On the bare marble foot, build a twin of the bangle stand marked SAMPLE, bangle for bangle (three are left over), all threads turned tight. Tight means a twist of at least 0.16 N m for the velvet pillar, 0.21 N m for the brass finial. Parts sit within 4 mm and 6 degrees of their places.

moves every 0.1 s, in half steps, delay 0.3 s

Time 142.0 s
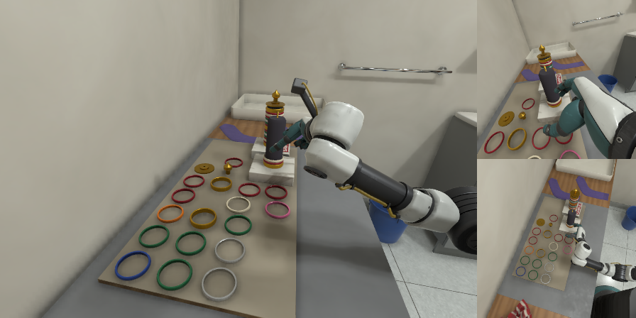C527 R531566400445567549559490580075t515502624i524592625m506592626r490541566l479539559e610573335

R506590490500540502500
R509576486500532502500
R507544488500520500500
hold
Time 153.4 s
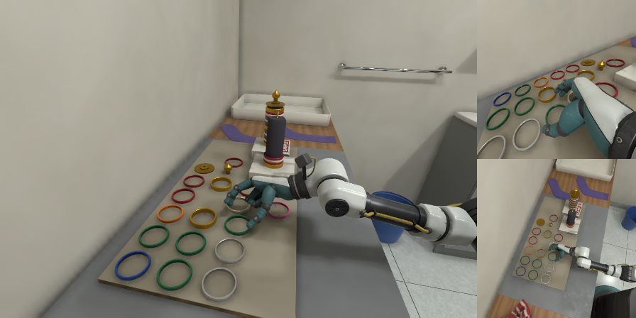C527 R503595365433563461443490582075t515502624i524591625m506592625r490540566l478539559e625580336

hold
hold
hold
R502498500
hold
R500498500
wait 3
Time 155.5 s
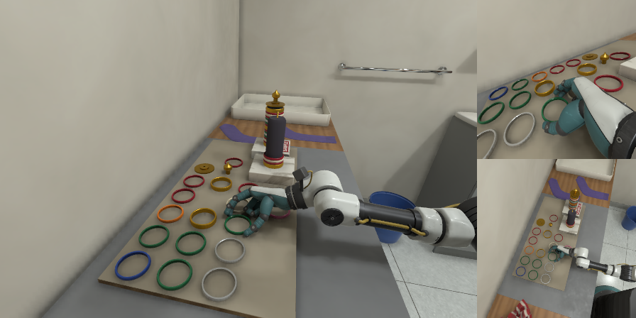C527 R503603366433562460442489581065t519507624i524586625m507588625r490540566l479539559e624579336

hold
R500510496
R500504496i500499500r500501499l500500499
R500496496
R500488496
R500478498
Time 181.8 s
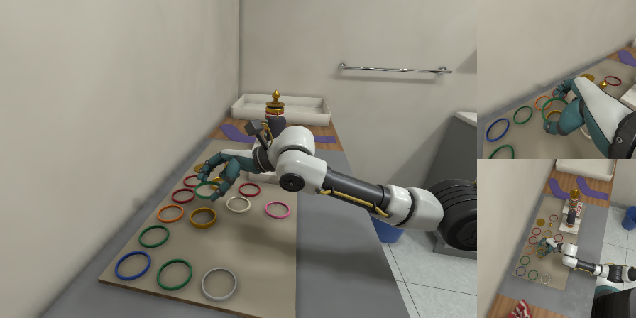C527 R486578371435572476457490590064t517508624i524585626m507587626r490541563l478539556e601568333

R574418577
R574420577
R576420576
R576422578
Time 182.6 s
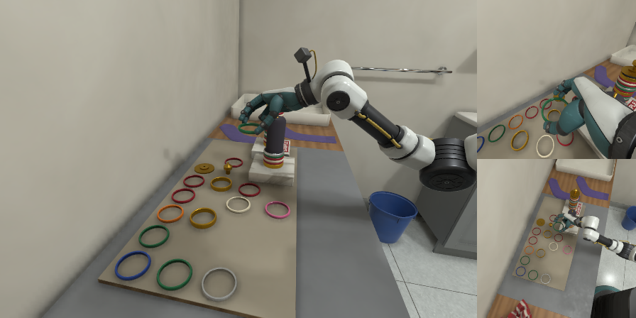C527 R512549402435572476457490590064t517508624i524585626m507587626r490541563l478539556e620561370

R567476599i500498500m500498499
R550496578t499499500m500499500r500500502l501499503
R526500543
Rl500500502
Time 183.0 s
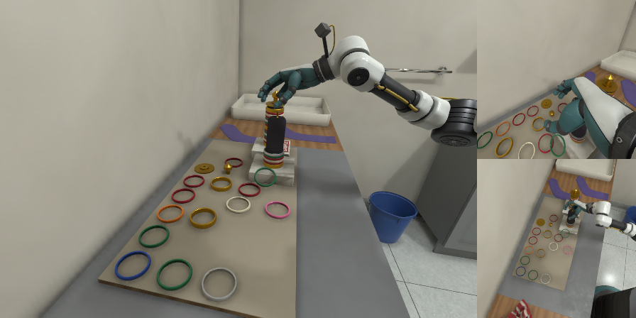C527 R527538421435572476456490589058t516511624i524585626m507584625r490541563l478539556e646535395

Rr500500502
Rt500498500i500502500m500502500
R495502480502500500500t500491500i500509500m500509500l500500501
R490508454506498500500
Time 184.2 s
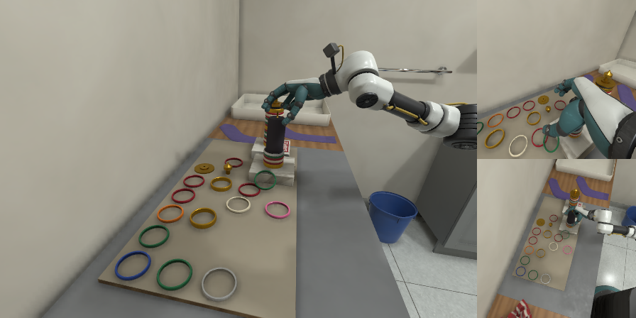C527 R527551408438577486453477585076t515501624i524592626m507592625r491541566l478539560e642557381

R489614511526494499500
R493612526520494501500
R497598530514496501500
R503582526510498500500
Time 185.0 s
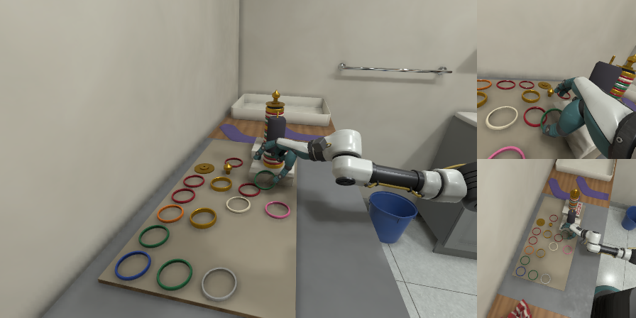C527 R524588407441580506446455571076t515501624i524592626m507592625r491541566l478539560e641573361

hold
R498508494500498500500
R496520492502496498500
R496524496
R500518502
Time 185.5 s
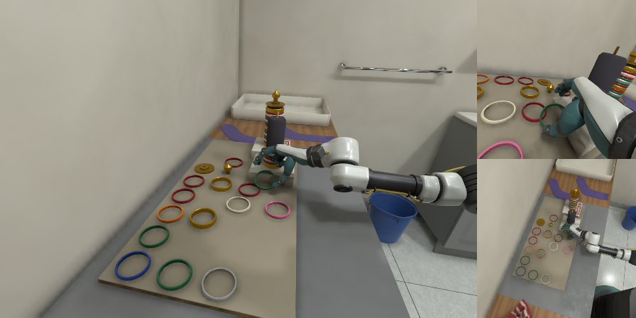C527 R524592408441580506446455571076t515501624i524592626m507592625r491541566l478539560e641574360

R502512506
R504510506
hold
hold
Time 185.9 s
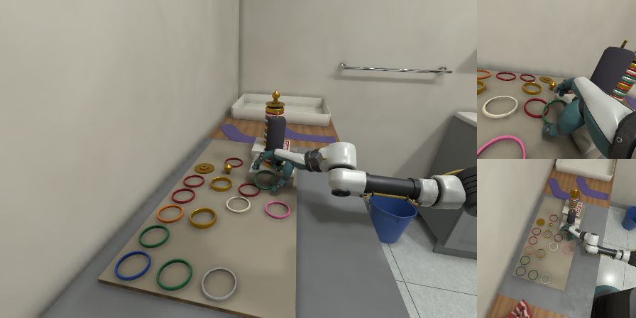C527 R523596407441581506444455570076t515501624i524592626m507592625r491541566l478539560e640574359

hold
Rt499506500i500491500m500495500
hold
Rt499506500i500496500m500495500
Rt500505500i500498500m500495500
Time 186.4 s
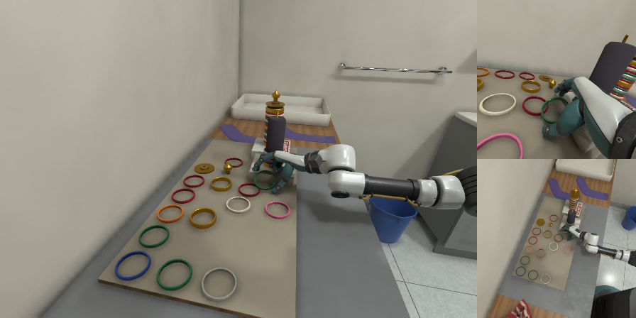C527 R524598408441581506444455570076t516501624i524592626m507592625r491541566l478539560e640574359

Rm500498500l501500499
Rt500504501i500497500r499500497l501500498
Rt500504500m500497499l501500497
Rt500504500i500498500r500500497
Rr500500497l500500498
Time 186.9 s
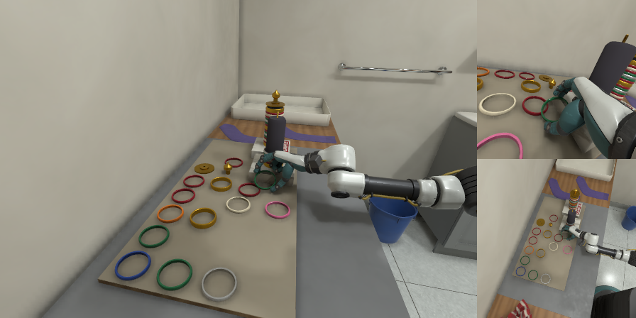C527 R524598408441581506444455570063t515508624i524584626m507587626r491541566l479539560e640574359

Rt500504500l500501498
Rr500501498
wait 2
R500492496
R500486496
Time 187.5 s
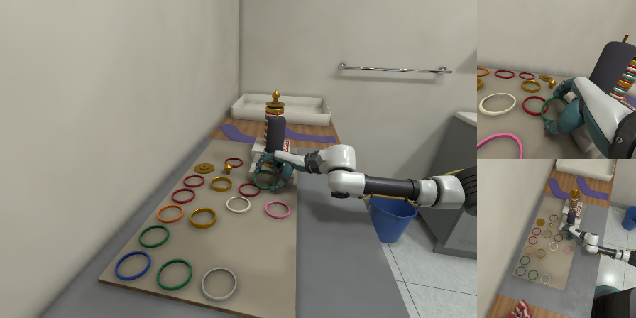C527 R524598408441581506444455570061t515508624i524582626m507587625r490541561l479540555e640574359

R500478492m500497500
R500472492t499503500
R500466490
R499458488
R499442482498500500500
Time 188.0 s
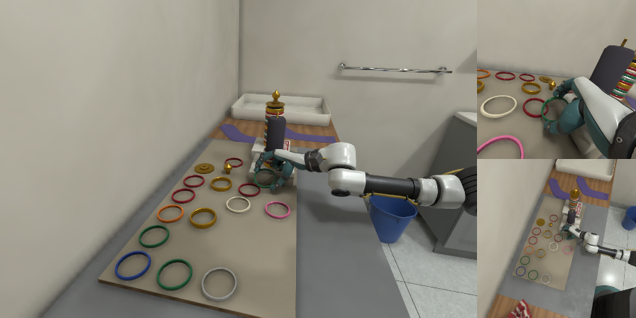C527 R524596408441581506445455570061t515508624i524582626m507587625r490541561l479540555e640574359

R499424476496498500500
R501402470494498502500
R504388466494496502500
R510380465488496503500
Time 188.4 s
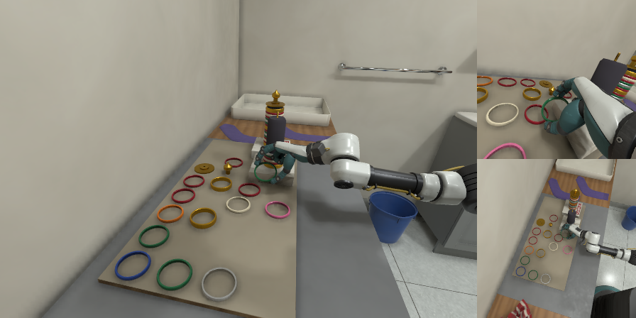C527 R523586405441581505445455570061t515508624i524582626m507587625r490541561l479540555e641573361

R517378471484494503500
R520376491478494503500
R521380513474492505500
R516394543470488505500
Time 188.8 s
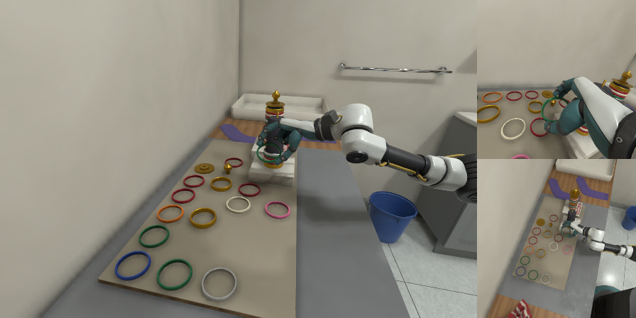C527 R524568399440580499444458571061t515508624i524582626m507587625r490541561l479540555e641570366

R513412563470486503500
R510432580472486503500
R510448584474486503500
R510464586476486503500
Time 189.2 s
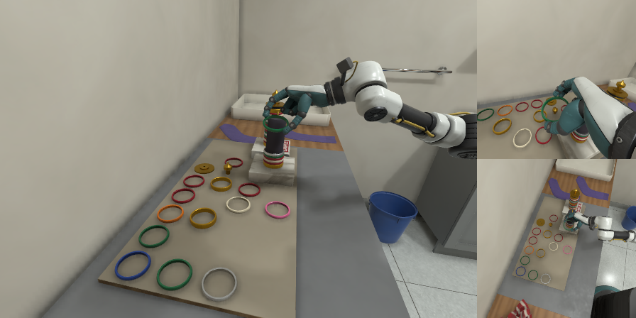C527 R528546405439576480439471574061t515508624i524582626m507587625r490541561l479540555e649544391

R514480587478486503500
R520496585478486503500
R524516573480486503500
R523534553482488503500
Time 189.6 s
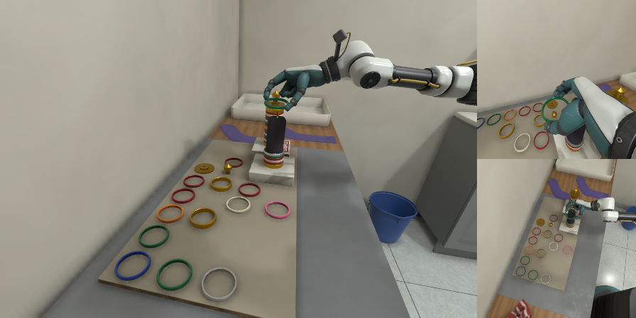C527 R529539418440572464434480572061t515508624i524582626m507587625r490541561l479540555e653523399

R518542531486490501500
R511528511
hold
R502498496500500500500
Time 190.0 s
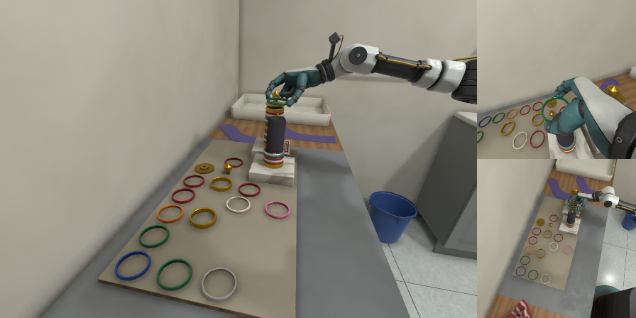C527 R533543431442565451428488569061t515508624i524582626m507587625r490541561l479540555e650522399

R502496496
hold
hold
hold
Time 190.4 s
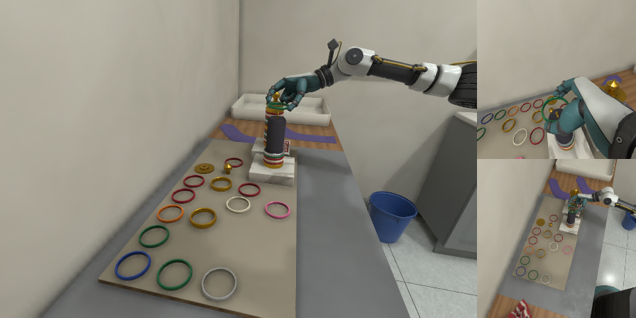C527 R533545432443564449427490568061t515508624i524582626m507587625r490541561l479540555e649524399

hold
R502496494
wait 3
R500514496
R498534496
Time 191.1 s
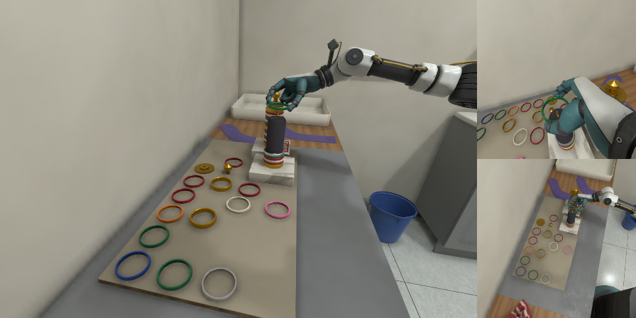C527 R533545432443564448427490568061t515508624i524582626m507587625r490541561l479540555e649524399

R498542496
R500536496
R502528496
R502530496
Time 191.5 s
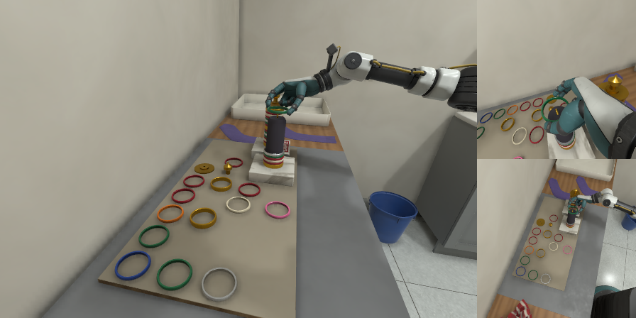C527 R533549432443564448427490568061t515508624i524582626m507587625r490541561l479540555e649526398

R502532496
R502536498
R502546496
R502554496t501503500
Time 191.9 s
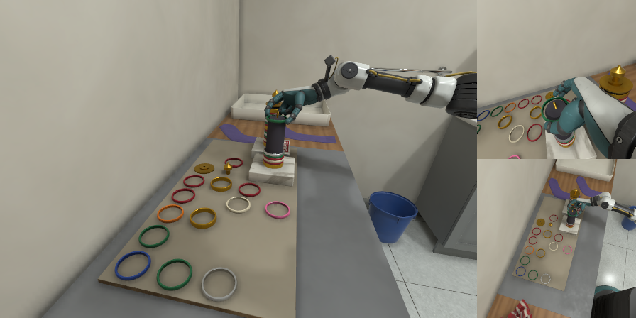C527 R533557432443564448427490568061t515508624i524582626m507587625r490541561l479540555e647531397

R502558496
R502556496
R500556496
R500556496
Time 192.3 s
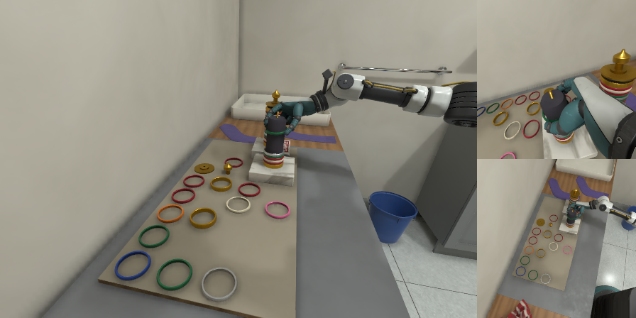C527 R533567432443564448427490568062t515508624i524583626m507587625r490541561l479540555e646536394

R500548496
R502534496t500502500m500498500
R502518496t500501500m500499500
Rt500499500i500501500m500501500
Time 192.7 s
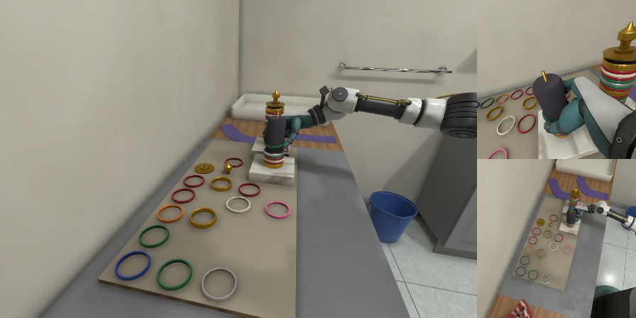C527 R533578432443564448427490568062t515508624i524583626m506587625r490541561l479540555e643542391

Rt500497500i500504500m500503500
Rt500495500i500506500m500505500
Rt500494500i500508500m500506500r500500502l500500502
Rm500502500l500499502
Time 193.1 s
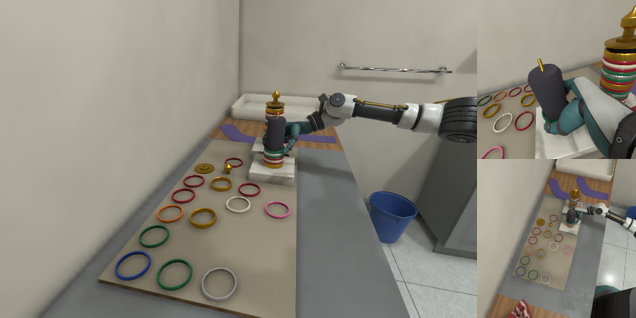C527 R533581431443564448427490568064t515507624i524584626m506589625r490541561l479540555e642543390

Rl500499503
Rr500500502
Rl500500502
Rr500500502
hold
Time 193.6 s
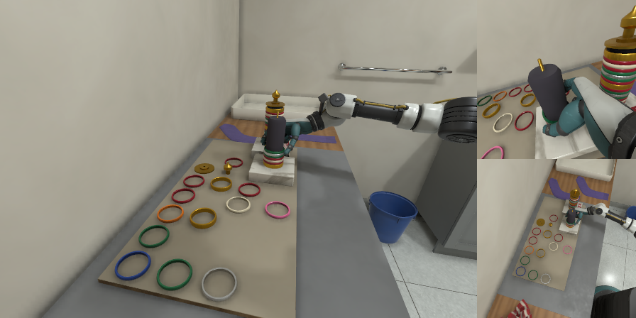C527 R533580431443564448427490568076t515501624i524592626m507592625r490541564l478539559e642543390

Rr500499501
Rr500499501
R510486506
R523468519
R538442534500502500500
R546418540
R542396536502502500500
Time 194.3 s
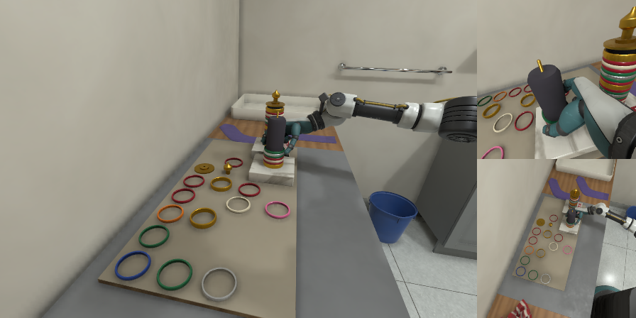C527 R534580432443564448427490568076t515501624i524592626m507592625r490540566l478539559e642543391

R531382527
R510374510
R488374497
R459386482500504498500
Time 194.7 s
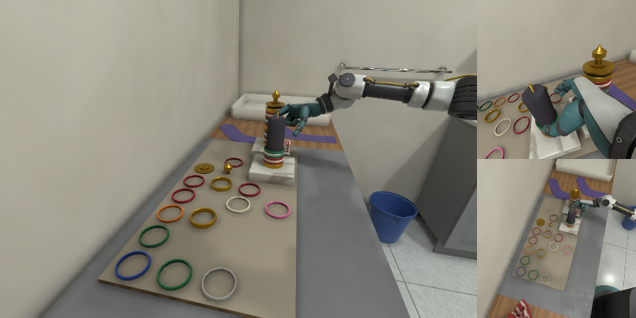C527 R541565440442564450428489569076t515501624i524592626m507592625r490540566l478539559e649531397

R435400471500508498500
R414420460500514498500
R398438455500518500500
R390456451502522500500
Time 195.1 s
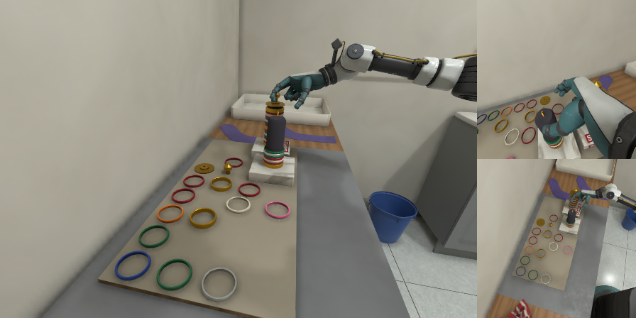C527 R537543440443565450429490569076t515501624i524592626m507592625r490540566l478539559e650520400

R385468448502526500500
R385476446502526500500
R385482444500526500500
R385484444502524500500
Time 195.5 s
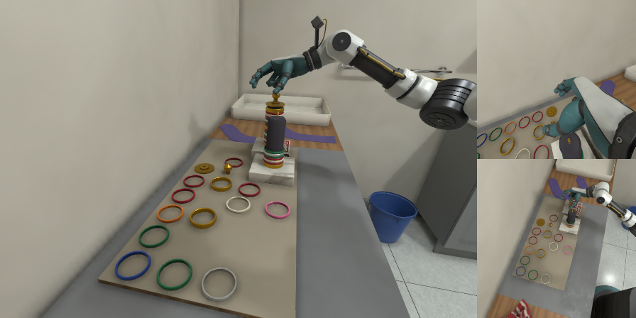C527 R519532432438566457437490577076t515501624i524592626m507592625r490540566l478539559e630534393

R387486443502524498500
R391484441502522500500
R401478445502518500500
R426480456502512500500
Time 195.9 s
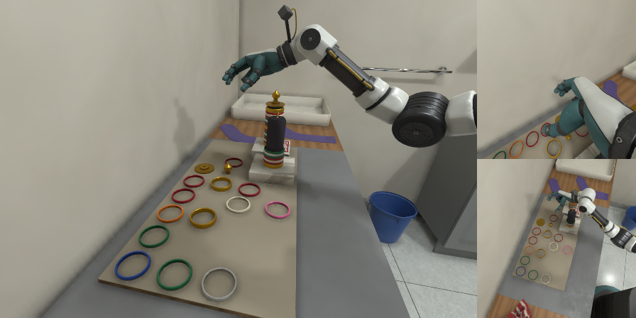C527 R497529423432566468450490586076t515501624i524592626m507592625r490540566l478539559e603539377

R463488476
hold
R504500500
hold
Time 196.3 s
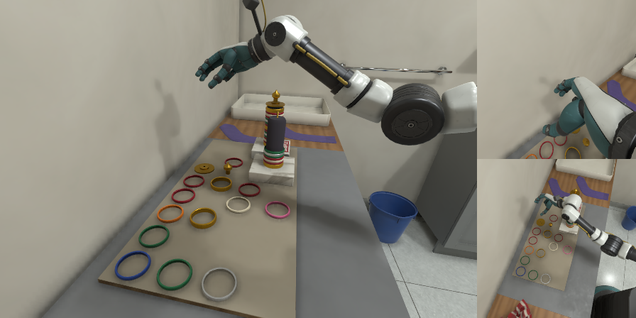C527 R479525413429566476460490591076t515501624i524592626m507592625r490540566l478539559e584530360

hold
R500504496e498504500
R502518496e498518502
R502536498500500498500e498536504
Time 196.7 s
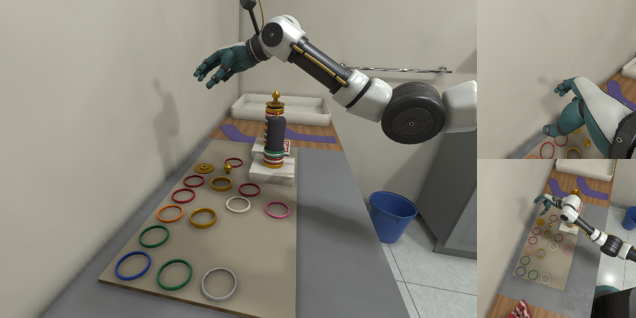C527 R479525414429566476460490591076t515501624i524592626m507592625r490540566l478539559e584530360

R502548498e496552504
R502558498e496564506
R502558498e498568506
R502552498e498564506
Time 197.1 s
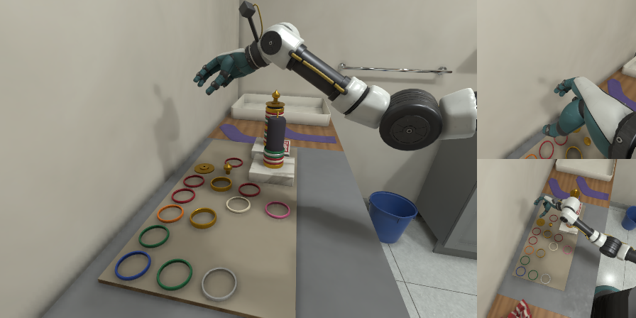C527 R479530414429567476460490591076t515501624i524592626m507592625r490540566l478539559e584534360

R502546498e496558506
R502540496e494556506
R502540496e494556506
R502542496e494558506
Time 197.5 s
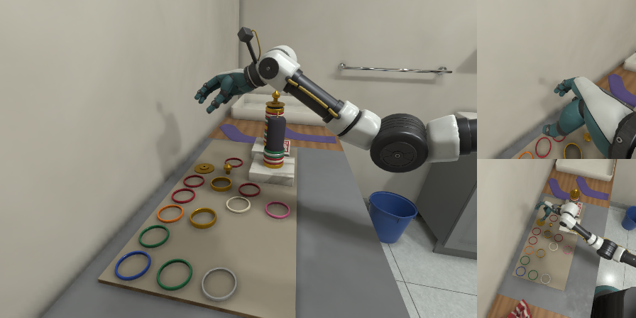C527 R479543414429567476460490591076t515501624i524592626m507592625r490540566l478539559e583549361

R502544498e494558508
R502542498e494558508
R502542498e494560508
R504540498e494560510
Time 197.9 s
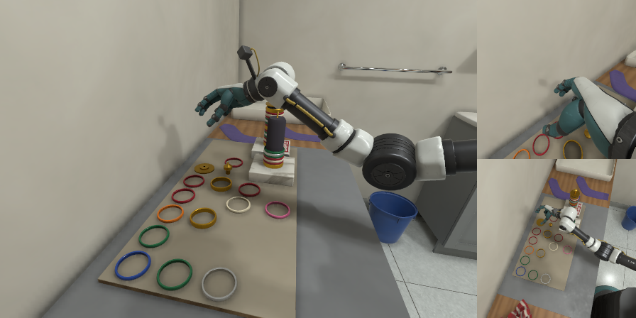C527 R479552414430567476460490591076t515501624i524592626m507592625r490540566l478539559e583561363

R504540498e494560510
R504538498e494560510
R502532496e492558510
R504520498e490550510
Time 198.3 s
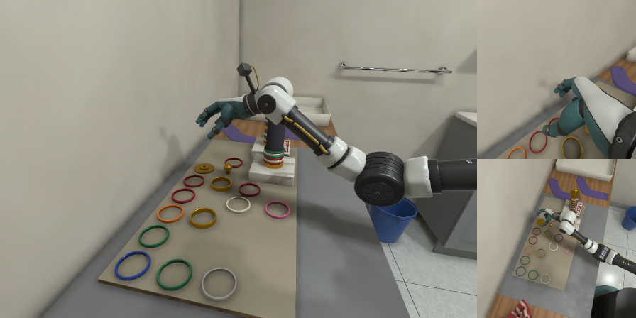C527 R479561414429567476460490591076t515501624i524592626m507592625r490540566l478539559e582572364

R504504498
R504492498502500502500
hold
R504498496
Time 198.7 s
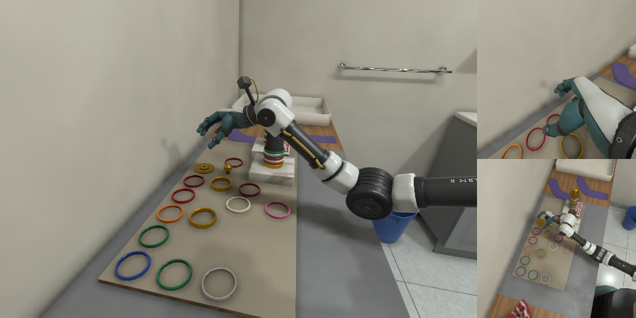C527 R479566414429567476460490591076t515501624i524592626m507592625r490540566l478539559e581581366

hold
hold
R484518501t500502500i500501500m500499500
R468536504500502500500t500506500i500498500m500497500r500500499l501500499
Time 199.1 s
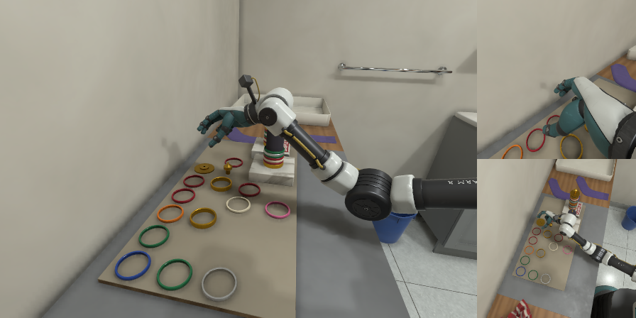C527 R479565414429566476460489591076t515501624i524592626m507592625r490540566l478539559e581582366

R462566504498506498500t500503500i499500500m500499500r499500500l501500500
R466586502500508500500t500499500i500499500
R466600502500508498500r500500501l500500501
R464598504500506500500t500498500
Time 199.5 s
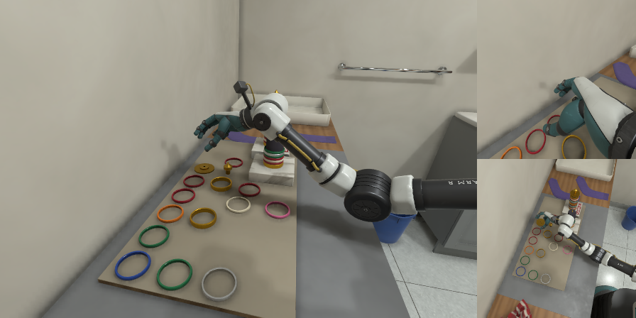C527 R474572415429566477461490591071t515505624i524591626m506590625r490540565l479539559e578581364

R470586501500504500500
R484572499500504500500
R496542498
R502516498
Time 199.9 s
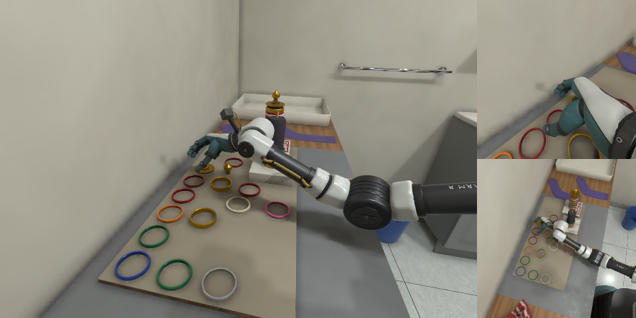C527 R468590416429567479464491593074t515503624i524591626m506591625r490540566l479539560e576583359

hold
hold
hold
R504510498
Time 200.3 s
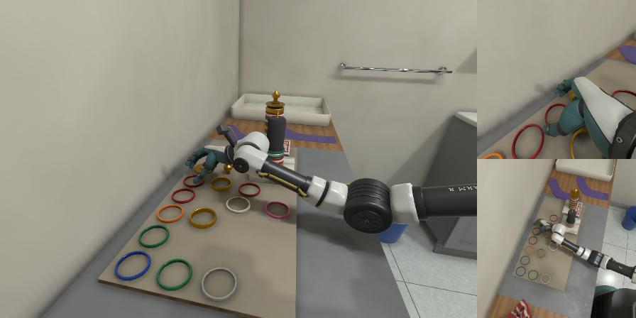C527 R467596416428567480465491593074t515503624i524591626m506591625r490540566l479539560e576584358

R506520500
R506532500
R504530500t500505500i500497500m500495500
R504530498
R504526496i500497500m500495500
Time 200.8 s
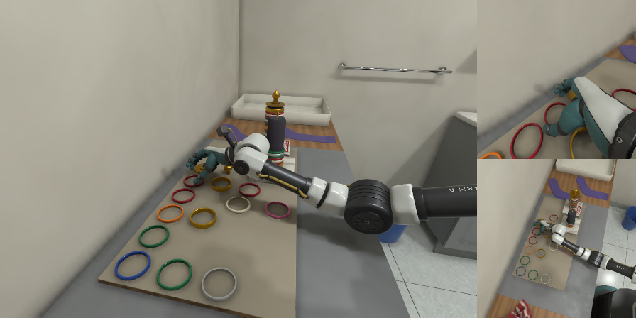C527 R467599416428567480465491593074t515503624i524591626m506591625r490540566l479539560e577585358

R504520496t499505500i500497500m500496500
R500518496t497500500i500496500m499500500
Rm499500500
Rt496502500i500501500m499499500
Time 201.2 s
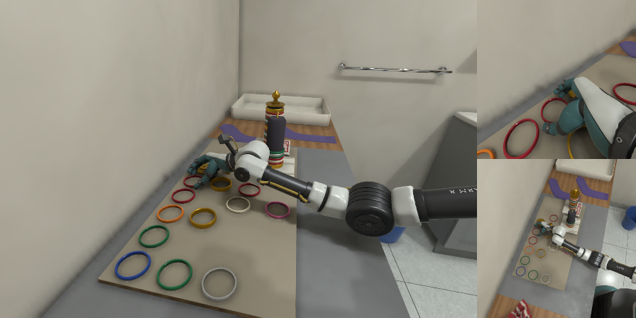C527 R468603416428566480465490593067t518505624i524588626m507587625r490540566l479539560e578586358

Rt497507500i499500500m499497500r500500498l500500499
Rt497508500i500499500r500500497l501500497
hold
R500514496r500500497l501500497
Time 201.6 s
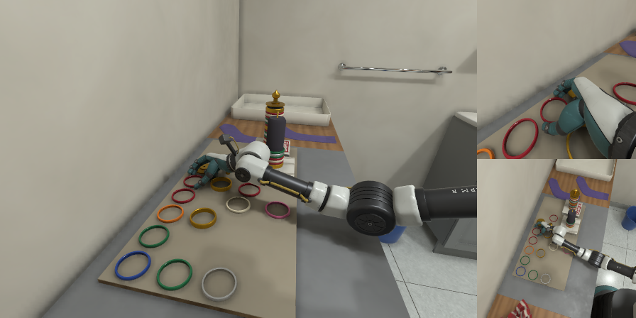C527 R468603416428566480465490593066t519505624i524586626m507587625r490540566l479539560e577586358

R500506496t496507500r500500497l500500498
R500502496t496506500
R500498496r500501499l500501499
R500494494t497505500
R502488496
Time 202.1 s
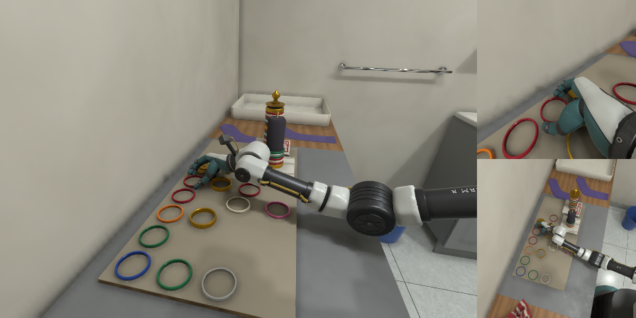C527 R468603416428566480465490593065t519506624i524584626m507587625r490540562l479539556e577586358

R502478496i500501500l500500501
R502466498t499504500r500500501
R504448496
R506430498500496500500
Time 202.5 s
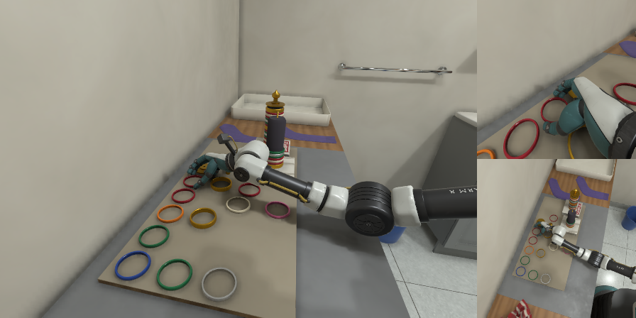C527 R467603416429567480465491593064t517507624i524584626m506587625r490541561l479540555e577586358

R514410497500494500500t501503500
R522392499500490500500
R534386498500488500500
R544382502500486500500
